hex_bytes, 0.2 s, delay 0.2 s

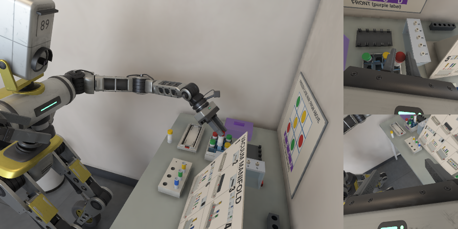R -308 292 414, 56 60 57, 75 -7 -66, 110. L 220 507 733, 65 63 -43, -56 0 -83, 23. Base. Camera 658, 2 51 86, 100 -3 0

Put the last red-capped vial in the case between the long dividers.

80080080080080080000077D8018748037F97DAD4D800800800
